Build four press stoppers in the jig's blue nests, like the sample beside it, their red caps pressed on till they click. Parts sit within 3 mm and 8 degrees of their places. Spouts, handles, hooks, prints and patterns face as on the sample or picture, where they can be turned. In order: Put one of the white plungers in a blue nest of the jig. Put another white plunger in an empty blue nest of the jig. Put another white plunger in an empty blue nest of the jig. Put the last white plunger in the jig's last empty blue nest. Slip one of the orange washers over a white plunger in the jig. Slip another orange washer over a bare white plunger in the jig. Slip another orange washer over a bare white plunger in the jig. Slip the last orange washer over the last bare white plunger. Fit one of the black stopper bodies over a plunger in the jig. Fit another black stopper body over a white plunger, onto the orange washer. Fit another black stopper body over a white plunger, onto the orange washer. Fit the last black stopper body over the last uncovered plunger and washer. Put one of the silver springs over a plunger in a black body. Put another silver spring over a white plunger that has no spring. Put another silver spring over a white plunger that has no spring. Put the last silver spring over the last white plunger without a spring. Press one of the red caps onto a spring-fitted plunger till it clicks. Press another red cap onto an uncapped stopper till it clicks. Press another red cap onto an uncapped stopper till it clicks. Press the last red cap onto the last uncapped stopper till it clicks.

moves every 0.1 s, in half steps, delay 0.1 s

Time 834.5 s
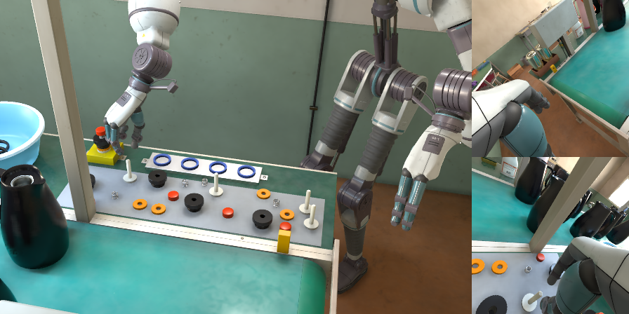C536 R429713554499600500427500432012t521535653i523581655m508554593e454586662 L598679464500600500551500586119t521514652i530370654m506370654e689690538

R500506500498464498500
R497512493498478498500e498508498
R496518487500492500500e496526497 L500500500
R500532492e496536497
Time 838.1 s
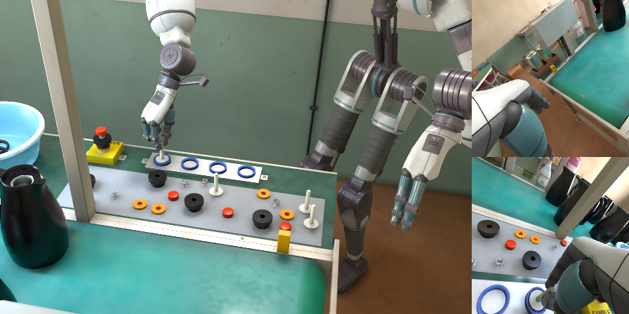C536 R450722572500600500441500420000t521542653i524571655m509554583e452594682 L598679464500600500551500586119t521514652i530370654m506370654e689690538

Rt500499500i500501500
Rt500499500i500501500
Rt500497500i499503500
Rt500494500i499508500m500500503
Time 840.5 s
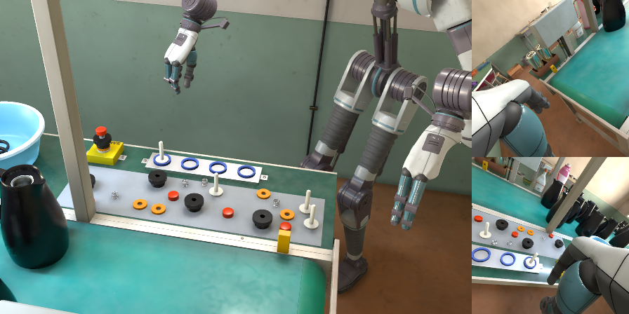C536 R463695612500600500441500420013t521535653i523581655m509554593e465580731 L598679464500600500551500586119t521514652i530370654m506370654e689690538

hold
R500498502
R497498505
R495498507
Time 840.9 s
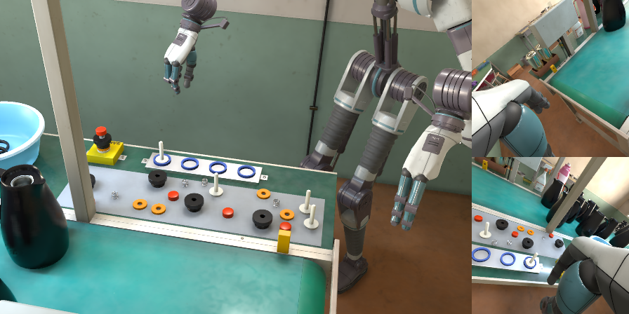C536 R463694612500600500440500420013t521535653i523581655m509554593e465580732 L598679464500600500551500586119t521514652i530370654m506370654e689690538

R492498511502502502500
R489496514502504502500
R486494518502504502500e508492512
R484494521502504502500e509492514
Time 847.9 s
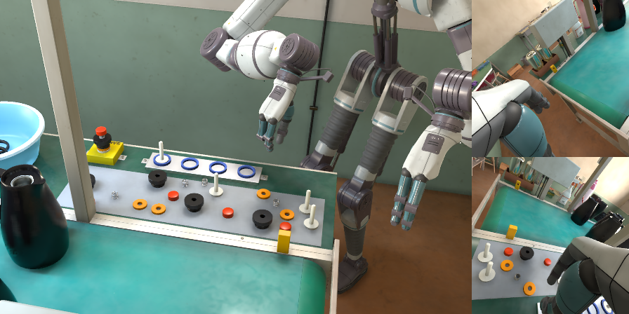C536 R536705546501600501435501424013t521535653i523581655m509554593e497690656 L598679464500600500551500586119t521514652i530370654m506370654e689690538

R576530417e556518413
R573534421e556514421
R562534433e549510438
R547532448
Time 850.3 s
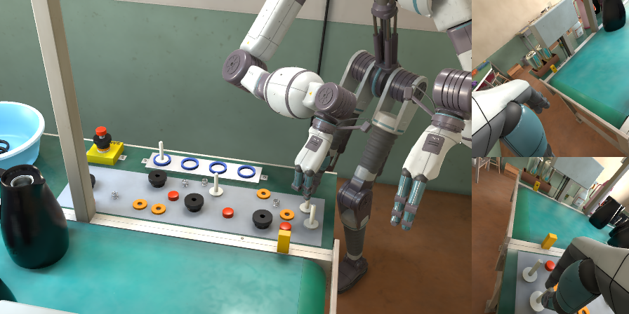C536 R555725524501600500435500424000t521542654i524570656m509554593e513696640 L598679464500600500551500586119t521514652i530370654m506370654e689690538

R486474507
R468450516m500500496
R441444531m500500496
R420456545e441476550
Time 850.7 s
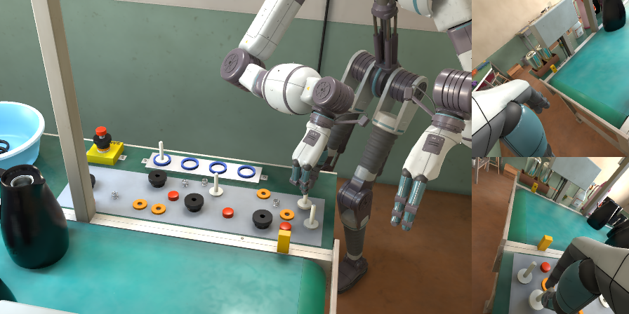C536 R550718526500600500435500424000t521543653i524570655m509554588e508694643 L598679464500600500551500586119t521514652i530370654m506370654e689690538

R406468553m500500496e434474566
R399476556e436474575
R399488557e443478582
R399492556e448474586
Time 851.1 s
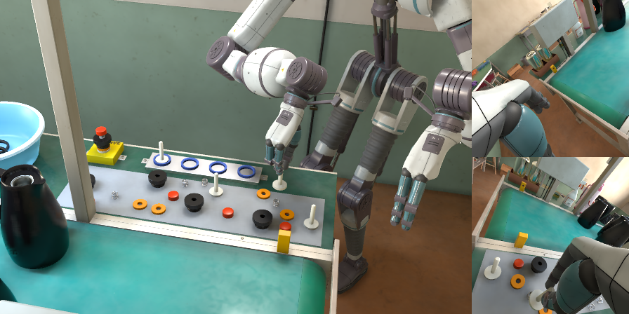C536 R530711537501600500435500424000t521543653i524570655m509554584e494688658 L598679464500600500551500586119t521514652i530370654m506370654e689690538

R401498556e454472587
R399500556e458470588
R399504556e462468588
R399506556e466466589
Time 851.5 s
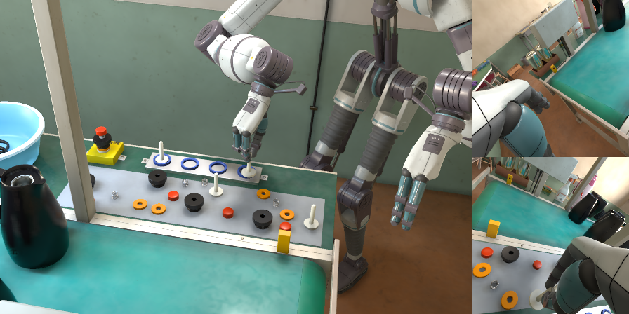C536 R509711548501600500435500424000t521543653i524570655m509554584e485682677 L598679464500600500551500586119t521514652i530370654m506370654e689690538

R401510556e470464588
R401514556e475464587
R399514556e480464582
R404520554e485464577
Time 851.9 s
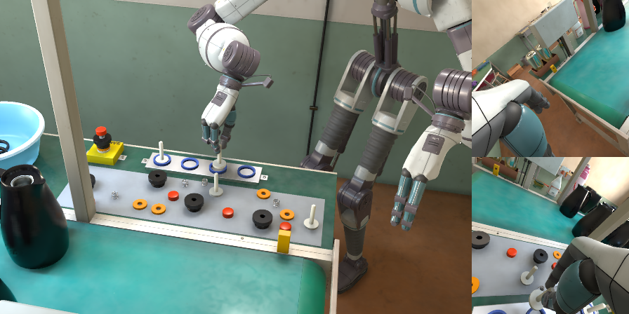C536 R488713560501600500436500424000t521543653i524570655m509554584e479674694 L598679464500600500551500586119t521514652i530370654m506370654e689690538

R417524547
R438526535
R466520520
hold
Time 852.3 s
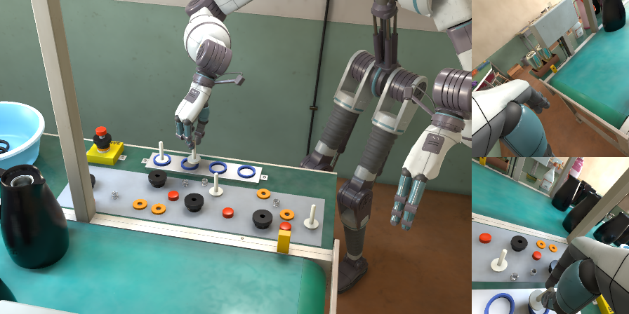C536 R472718569501600500435501424000t521543653i524570655m509554584e478670704 L598679464500600500551500586119t521514652i530370654m506370654e689690538

hold
hold
R500506502
R497510504
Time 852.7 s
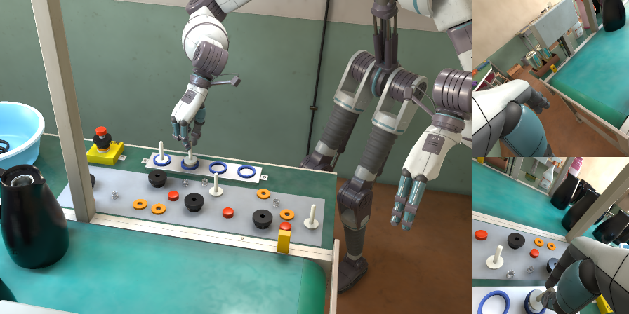C536 R471718569501600500435500424000t521543653i524570655m509554584e478670705 L598679464500600500551500586119t521514652i530370654m506370654e689690538

R497514504
R498512500
R500512500
R500510500t500503499i500496499
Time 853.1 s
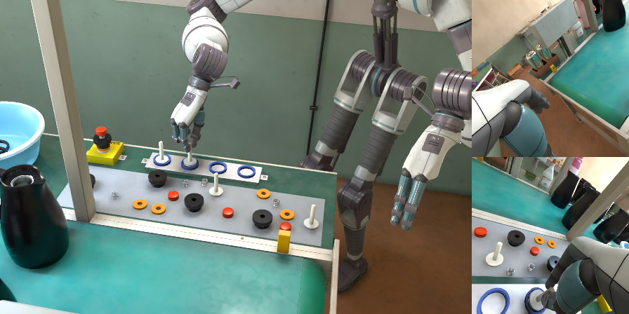C536 R471721570501600500435501424000t521543653i524570655m509554584e479671705 L598679464500600500551500586119t521514652i530370654m506370654e689690538

R500508500t500501500i500499500
R500506500t500499500i500501500
hold
Rt500499500i500501500
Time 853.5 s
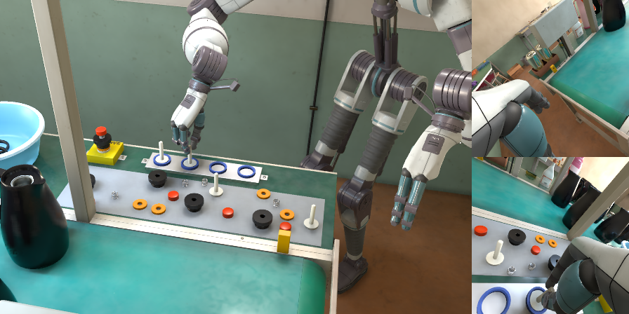C536 R471722570500600500435500424001t521542653i524571655m509554584e479671705 L598679464500600500551500586119t521514652i530370654m506370654e689690538

Rt500499500i500501500
Rt500497500i499503500
Rt500494500i499509499m500500503
Rt500493500m500500506
Rt500496500m500500506
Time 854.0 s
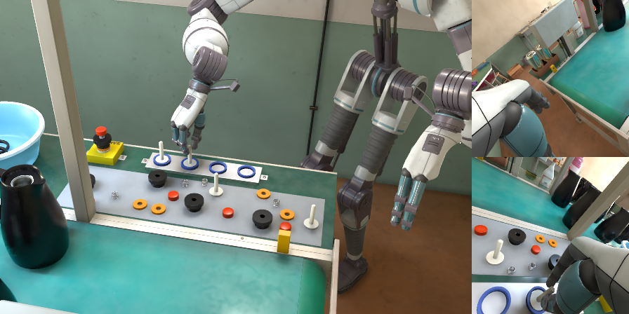C536 R471723570501600500435500424010t521536653i523578654m509554587e479671705 L598679464500600500551500586119t521514652i530370654m506370654e689690538

Rm500499504
R500496500m500500503
R500474500m500500503
R503450495
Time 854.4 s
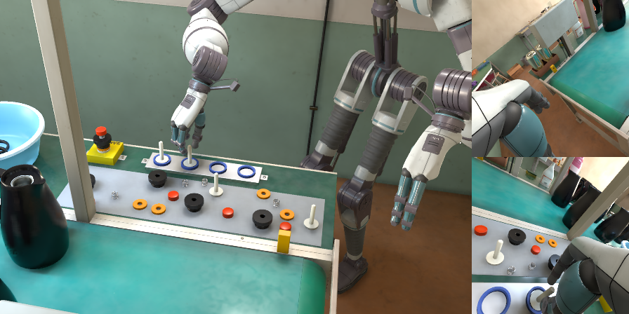C536 R471721570501600500435501424012t521535653i523581654m509554592e479671705 L598679464500600500551500586119t521514652i530370654m506370654e689690538

R520442471500498500500e484492466
R541454445e488506436
R555474427e498522416
R561490418e508530408
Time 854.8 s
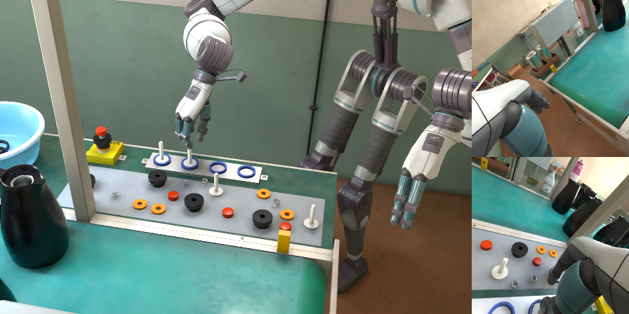C536 R478711560501600500436500423013t521535653i523581654m509554593e477672694 L598679464500600500551500586119t521514652i530370654m506370654e689690538

R561504418e516532407
R558510422e519530412
R549520438e521526433
R535528456
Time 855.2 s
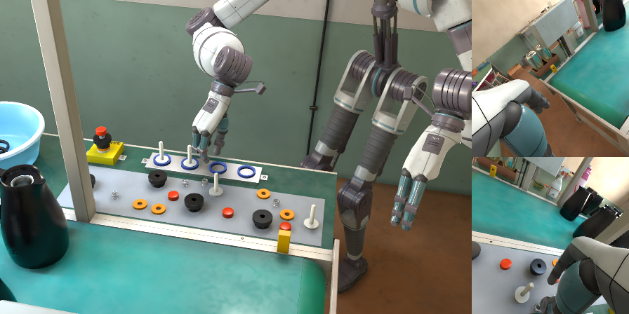C536 R490713544501600501436501423012t521535653i523581654m509554593e481678676 L598679464500600500551500586119t521514652i530370654m506370654e689690538

R517518477
hold
hold
hold
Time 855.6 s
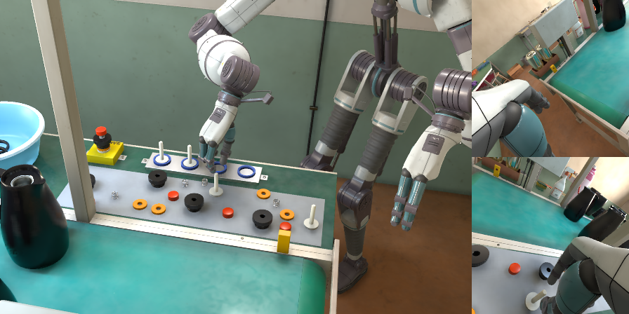C536 R492716541501600500436501423012t521535653i523581654m509554593e483679673 L598679464500600500551500586119t521514652i530370654m506370654e689690538

R497508495
R494516491
R495526493
R498532498
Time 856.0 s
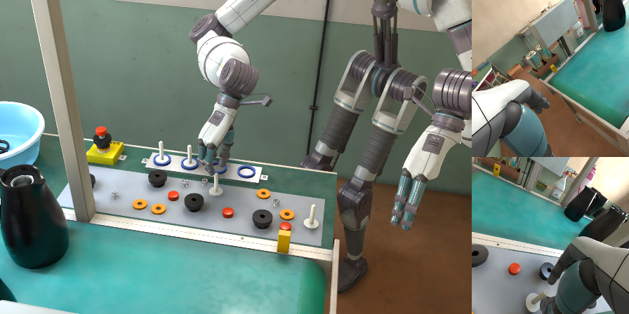C536 R491719540501600500436501423012t521535653i523581654m509554593e484680673 L598679464500600500551500586119t521514652i530370654m506370654e689690538

R502532500
R502528500t501502500
R500518500t500505500i500497501
R500512500t500505500
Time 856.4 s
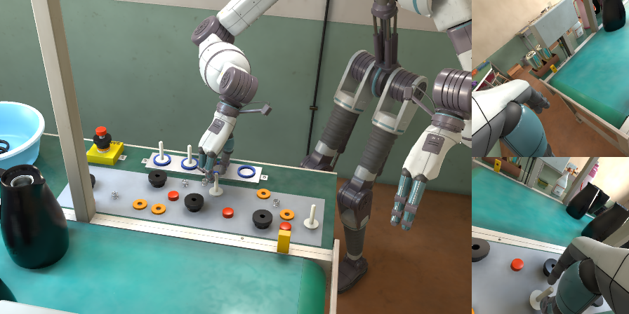C536 R492725540501600500436501423011t521536653i523581655m509554593e486682673 L598679464500600500551500586119t521514652i530370654m506370654e689690538

Rt500505500i500496500
Rt500505500i501494500
Rt500504500i501493500
Rt500504500
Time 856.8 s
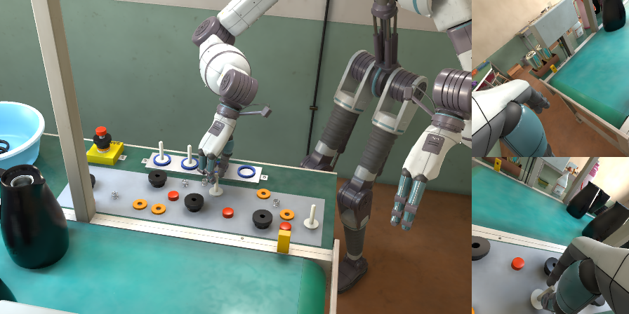C536 R492725540501600500436501423001t521542653i524574655m509554593e486683674 L598679464500600500551500586119t521514652i530370654m506370654e689690538

Rt500505500i501493500
R500496502t500501499i500497499
R498478510t501504498i501494498m500500498
R500460520m500499496e483482515
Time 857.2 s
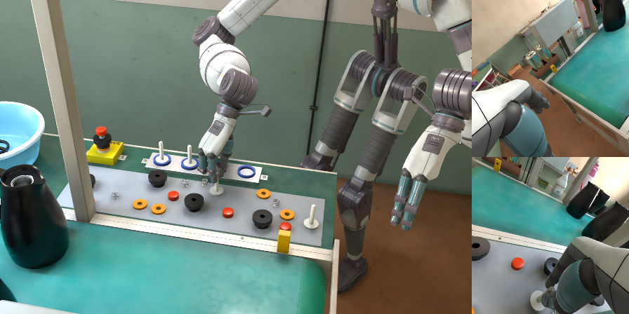C536 R492723541501600500436501423000t521543653i524571655m509554593e485682674 L598679464500600500551500586119t521514652i530370654m506370654e689690538

R501452545t501506499i501494499
R502458572m500500496
R503474588m500500496
R503492590500502500500
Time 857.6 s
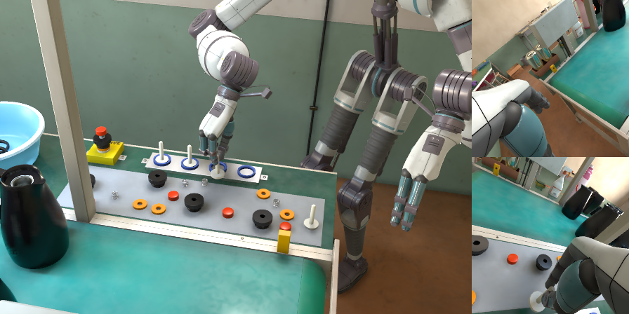C536 R492715554500600500436500423000t521544653i524571656m509554587e482678686 L598679464500600500551500586119t521514652i530370654m506370654e689690538

R502512572i501495498m500500497
R500524549e500492551
R502520523502500498500m500501498
R501508506
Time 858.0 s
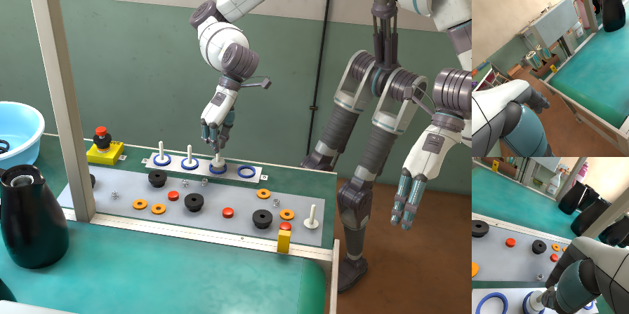C536 R492718566500600500435500424000t521544653i525571655m509554584e482677698 L598679464500600500551500586119t521514652i530370654m506370654e689690538

hold
hold
R500506500
R500512498
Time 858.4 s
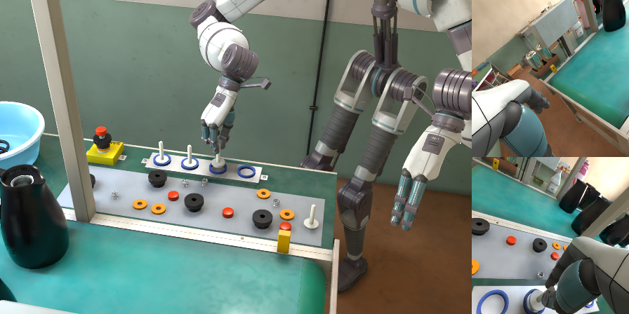C536 R492718565501600500435500424000t521544653i525571655m509554584e482677698 L598679464500600500551500586119t521514652i530370654m506370654e689690538

R500514498
R500514498
R500512500
R500512500t500504499i500496499
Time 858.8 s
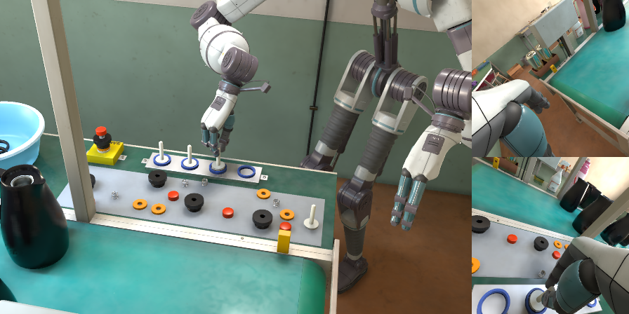C536 R492721565501600500435501424000t521544653i525571655m509554584e483678698 L598679464500600500551500586119t521514652i530370654m506370654e689690538

R500508500t500501500i500499500
R500506500t500499500i500501500
hold
Rt500499500i500501500
